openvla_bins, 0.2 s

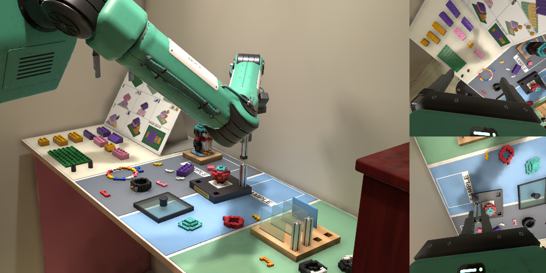R 116 3 1570, -3 94 34, -83 17 -54, 15. L -298 -201 1787, -2 94 34, 95 12 -28, 110. Base. Camera 709, 2 -94 -34

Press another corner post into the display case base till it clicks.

109 124 160 129 130 128 1 128 128 128 128 128 128 255 128 128 128
